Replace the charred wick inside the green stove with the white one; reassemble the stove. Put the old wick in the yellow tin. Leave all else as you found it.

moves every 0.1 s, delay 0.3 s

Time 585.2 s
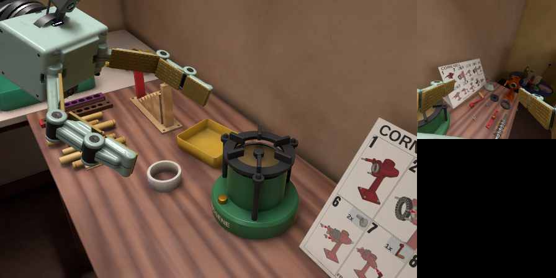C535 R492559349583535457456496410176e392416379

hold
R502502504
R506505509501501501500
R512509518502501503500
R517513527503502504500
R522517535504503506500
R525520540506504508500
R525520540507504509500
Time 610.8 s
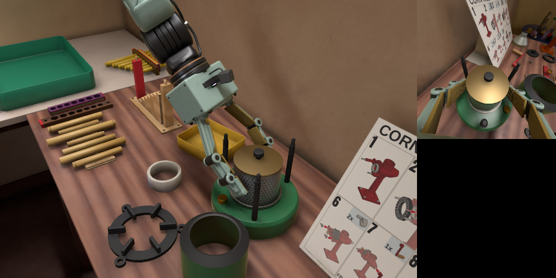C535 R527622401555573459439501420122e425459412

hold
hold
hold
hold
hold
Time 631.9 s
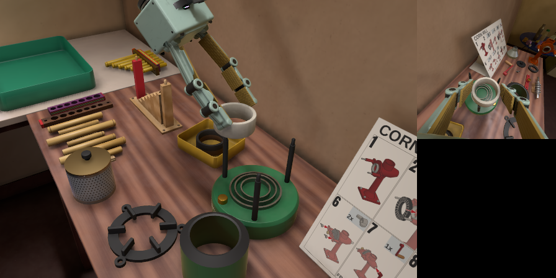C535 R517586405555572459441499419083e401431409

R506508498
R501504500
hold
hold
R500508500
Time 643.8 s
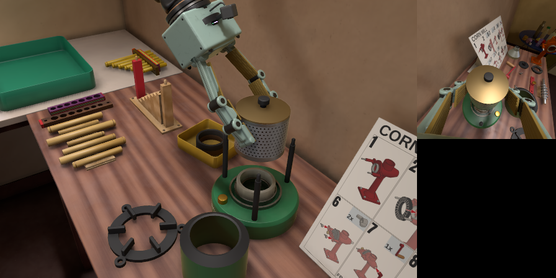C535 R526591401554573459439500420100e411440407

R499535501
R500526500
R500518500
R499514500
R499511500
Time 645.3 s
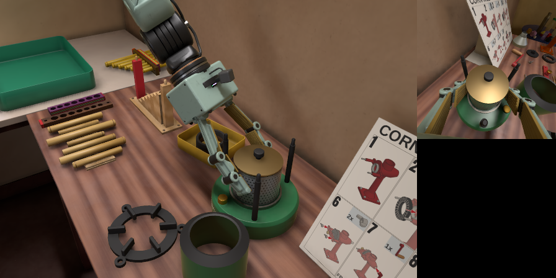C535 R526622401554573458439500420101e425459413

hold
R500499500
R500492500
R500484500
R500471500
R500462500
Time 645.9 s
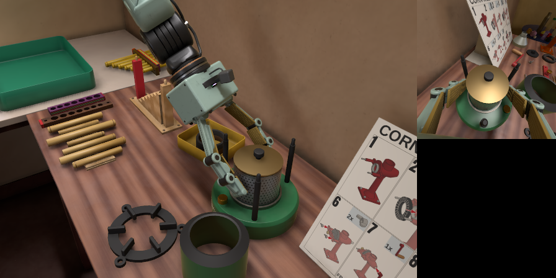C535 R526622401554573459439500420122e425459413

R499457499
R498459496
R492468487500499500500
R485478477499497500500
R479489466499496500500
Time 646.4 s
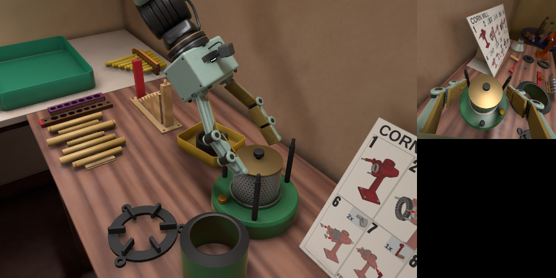C535 R526607401555573459440500420122e418448410

R475497459499495499524
R472505456499495499500
R472510457499494499500
R473516458499495500500
R474521460499495500500
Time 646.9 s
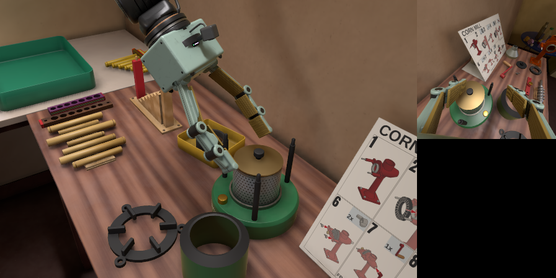C535 R518596388558572462445500417122e410435399

R478526466499496500500
R483529473499497500500
R489525483499498500500
R494520491
R498510497499500501500
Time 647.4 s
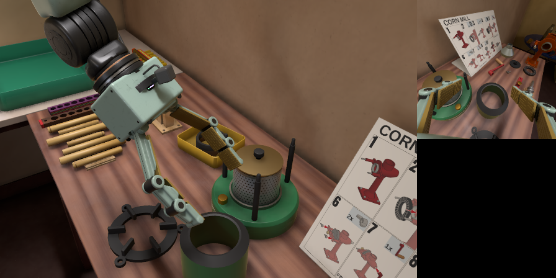C535 R504605366564570468454501411146e413434385

hold
hold
hold
R502505499
R504511498
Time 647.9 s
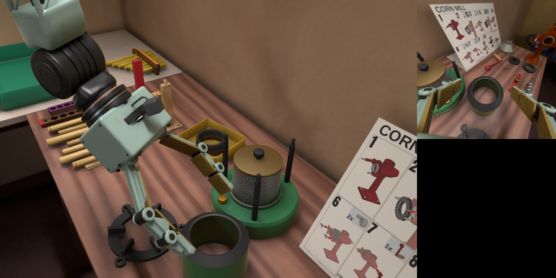C535 R501614361564570469457500410146e419440382

R506517497
R506519497
R504518498
R502515499
R500511500
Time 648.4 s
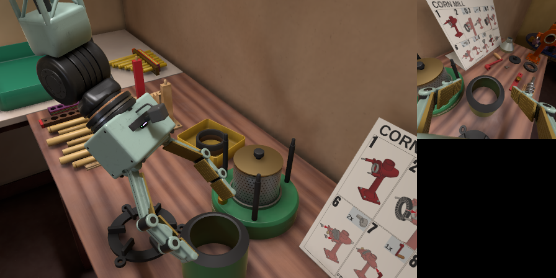C535 R502618361564570469456500410146e422443382

R500510500
R501506500
hold
hold
R500500500500500500471
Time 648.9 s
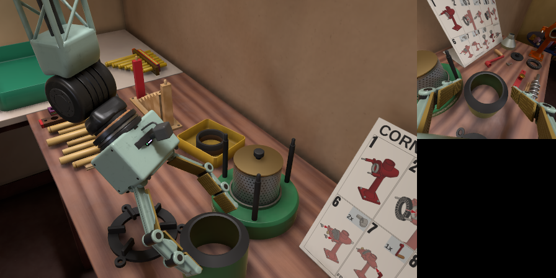C535 R503625360564570469456500410146e427450383

hold
hold
hold
hold
hold
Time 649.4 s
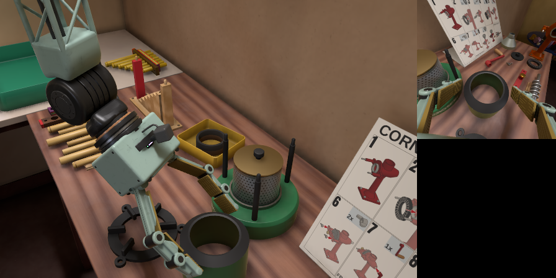C535 R503626360564570469456500410146e428451383

hold
hold
R500499500
R500493500
R500484500
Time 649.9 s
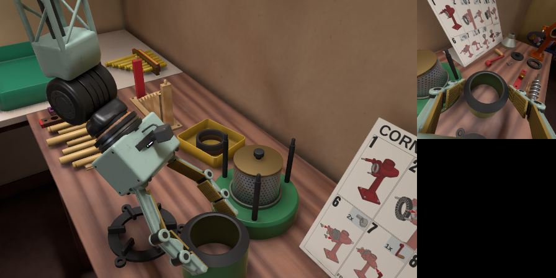C535 R503626360564570469456500410125e428451383

R500470501500501500500
R501460502500502500500
R501452503500503500500
R502448504500503500500
R503447506500503500500
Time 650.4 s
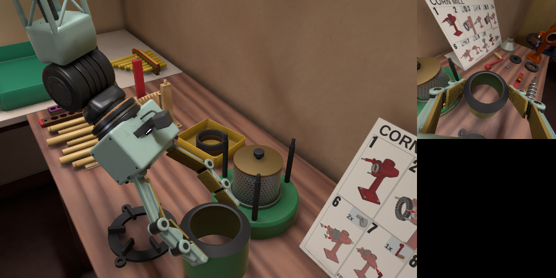C535 R504617360564570468456500410125e423445382

R505447508500504500500
R507449511499505499500
R510450515499504499500
R513455522499504499500
R516461528500504499500
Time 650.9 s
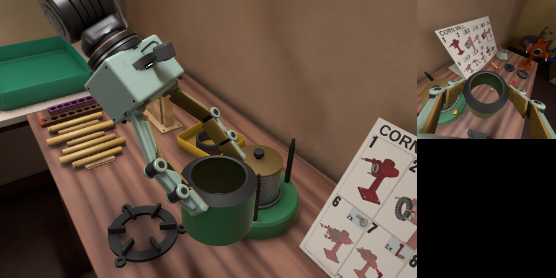C535 R505590363561571465450500413125e404426382

R521472536500504499500
R524484539499504499500
R526499542499503498500
R525510543500502497500
R523518539500501497500
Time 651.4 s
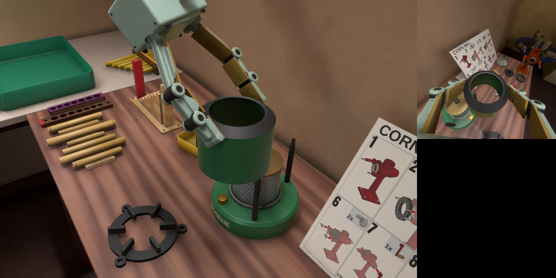C535 R514570378557571460443499418125e393418388

R520520533500501498500
R514518524
R509513515
R503506507501499499500
hold
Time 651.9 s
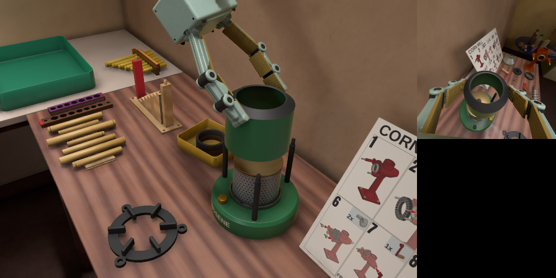C535 R525576397556570456439499421125e403431403

R499499499
hold
R500501500
R500506500
R500514500
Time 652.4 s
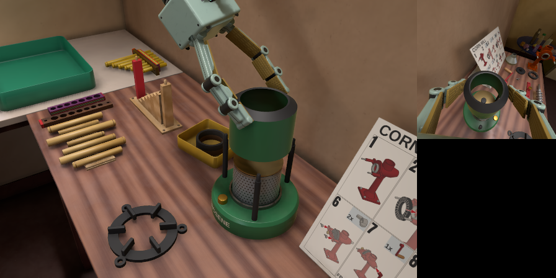C535 R527580401557570457439500421125e406434406

R500525500
R500533500
R500538501
R499539501
R500536500
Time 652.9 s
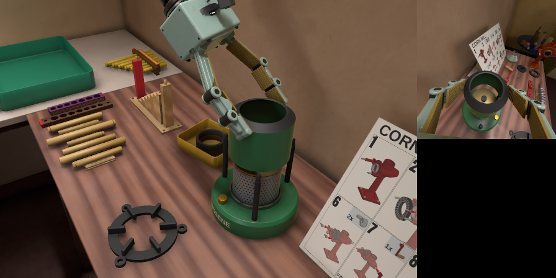C535 R527588401556570456439500421125e409437407

R500531499
R499522500
R499514501
R499511500
R500511500
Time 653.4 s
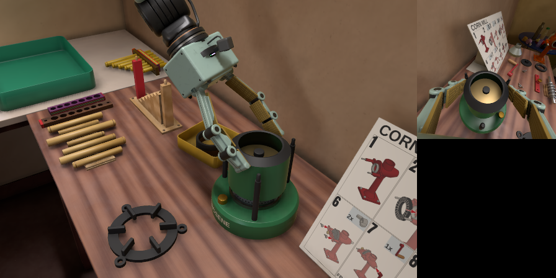C535 R527607401557570456439500421125e418449411

R500510500
R500508500
R500505500
hold
hold
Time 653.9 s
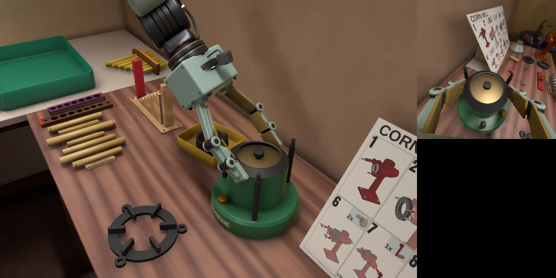C535 R527613401557570456439500421125e421454412

R500500500
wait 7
R500500500500500500521
hold
hold
hold
hold
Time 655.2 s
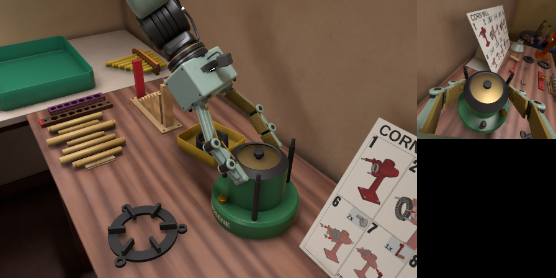C535 R527613401557570456439500421125e421455413

hold
R500498500
R500491500
R499483500
R497471499
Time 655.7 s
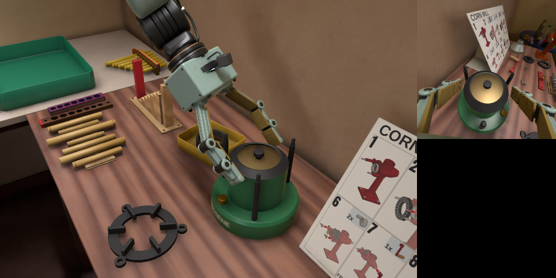C535 R527613401557570456439500421146e421454413

R491465497501501501500
R477468493501503501500
R464476490500504501500
R455486487500505500500
R449494484500506501520
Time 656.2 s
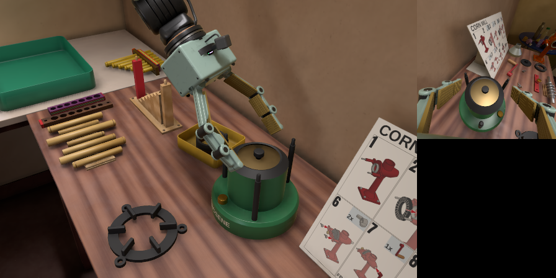C535 R526604401557570457439500421146e416446410

R447503483499507501500
R446509484499508502500
R448516485499508502500
R450521484499508502500
R453529485500509502500
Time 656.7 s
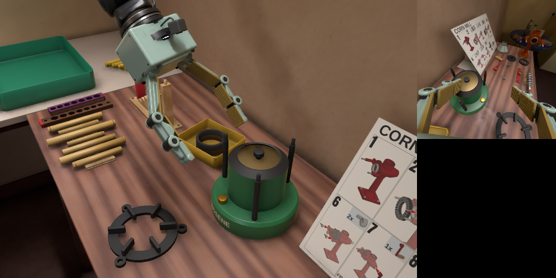C535 R502596394554570454433502425151e404433408

R457535486500509503500
R463542489499508503500
R470547491499507502500
R479549493500506502500
R486546495500505502500
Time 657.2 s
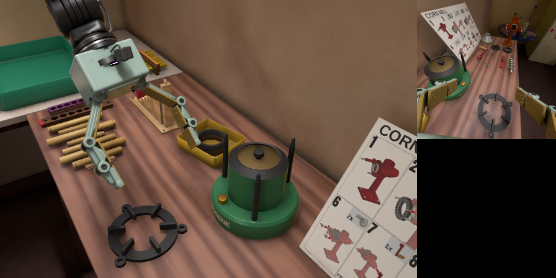C535 R478606387548571449425502433166e404435413

R492536498
R496523500
R498510499501501501500
hold
hold
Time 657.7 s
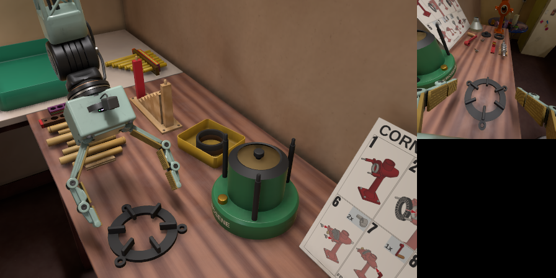C535 R466631383541571443419500441166e416454423

hold
R501506498
R502513496
R503519495
R503520495
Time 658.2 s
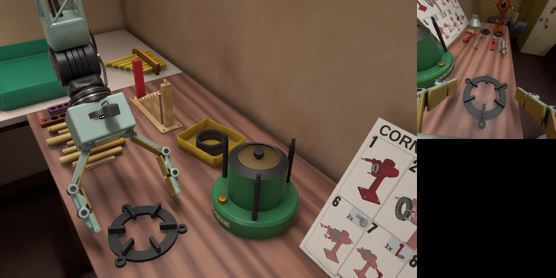C535 R466633383540572443418500442166e417456423

R502518496
R502513498
R500506500
R500502500
hold
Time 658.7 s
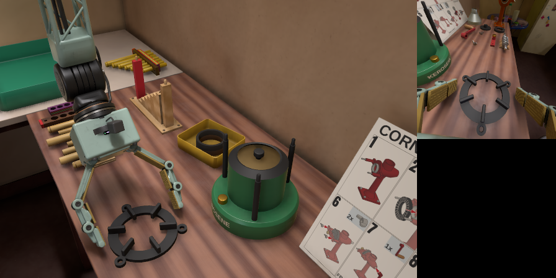C535 R467642381540572443418499442166e423464424

hold
hold
R500500500500500500467
hold
hold
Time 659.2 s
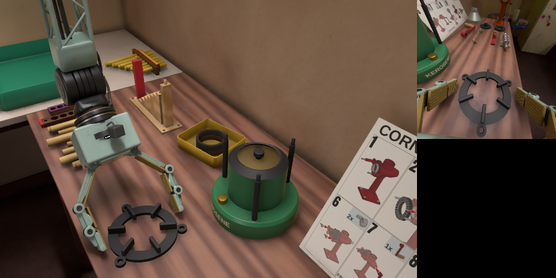C535 R467644380540572443418500442166e424465424

hold
hold
hold
hold
hold
R500499500
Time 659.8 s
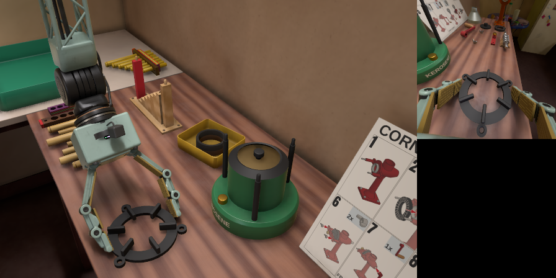C535 R467644380540572443418500442145e424465424

R500493500
R501484500
R502470501500499500500
R504459502500498500500
R507452503500497500500
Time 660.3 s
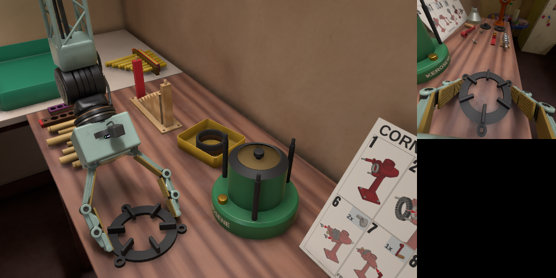C535 R467643380540572443419500442144e424465424

R512450503500496500500
R518451505500495500500
R524453507499495500500
R530459509499495499500
R536464511499494499500
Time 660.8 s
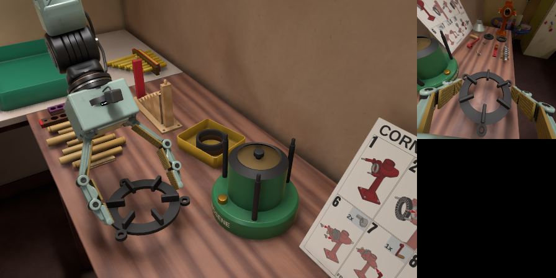C535 R470622382543572446422500438144e412445416

R541470513500493499500
R545475514500493498500
R548483515500494498500
R550489516500493498500
R551495516500493498500
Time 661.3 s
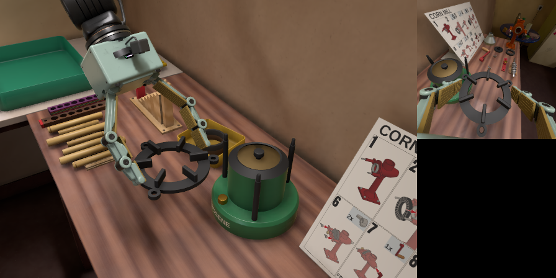C535 R485602386546573450428499431144e403432408

R551499515501494497500
R549503515501494497500
R543505513500495498500
R532505511500496498500
R522504507
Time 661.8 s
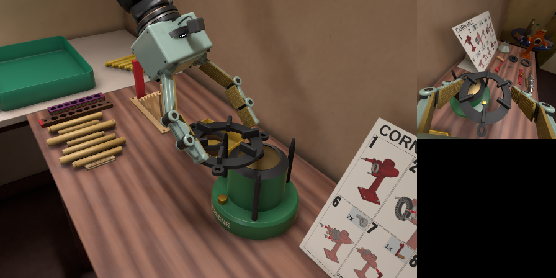C535 R511595394551573454435498424144e408437406

R511503503
R503502501
hold
hold
hold
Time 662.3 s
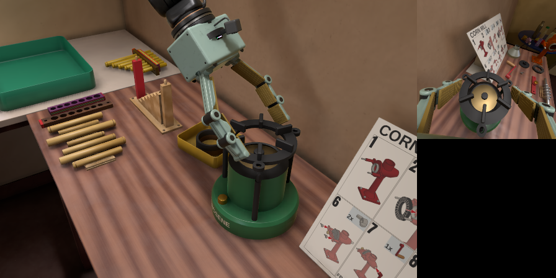C535 R528597399554572457438499421144e415444407

hold
hold
R499501500
hold
R500500500
hold
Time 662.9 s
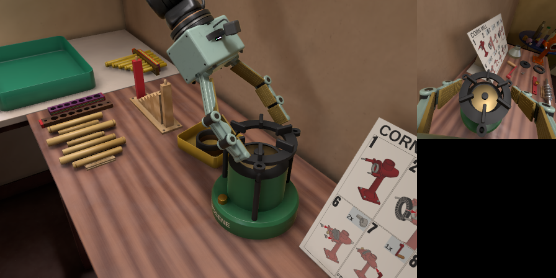C535 R529598400555572458439500421144e415444407

R500500500
R500505500500499500500
R500510500
R500512500
R500511501
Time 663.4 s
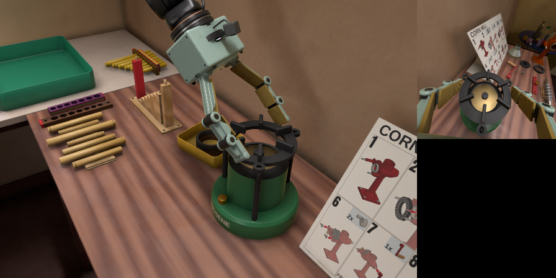C535 R529598400555572458439500421144e415444408

R500510501
R500510500
hold
hold
R500502500500500500522
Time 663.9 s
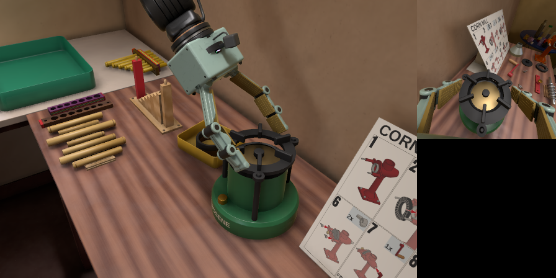C535 R529604400555572458439500420144e418448409

hold
hold
hold
R500498500
R500492500
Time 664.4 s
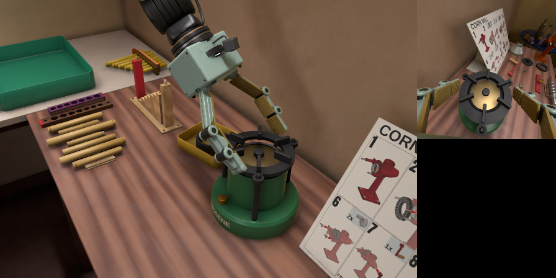C535 R529606400555572458440500420161e418449409

R500484500500500500510
R497476502
R494472505
R485469512
R476469518
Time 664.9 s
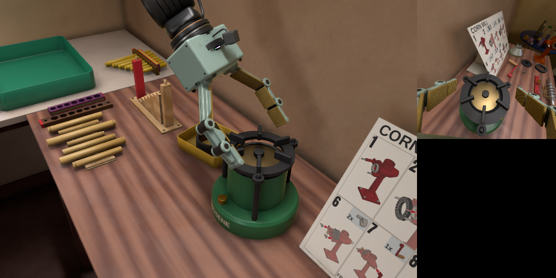C535 R529601400555572458440500420166e417447408

R471471522
R472474521
R479481516
R486487510
R494495505
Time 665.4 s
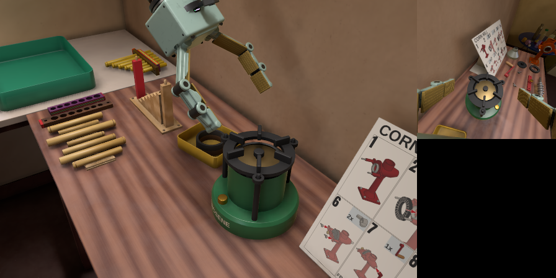C535 R518585408556572459440501420176e405434410

R498499502
hold
hold
hold
hold
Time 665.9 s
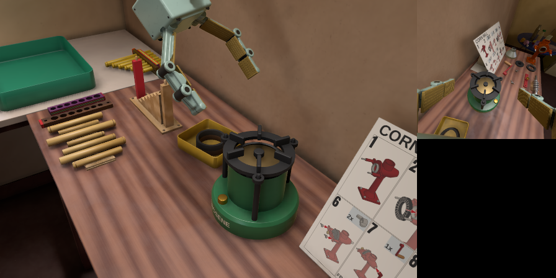C535 R513580412555572458440500420176e398430412

hold
R500499500
hold
hold
hold
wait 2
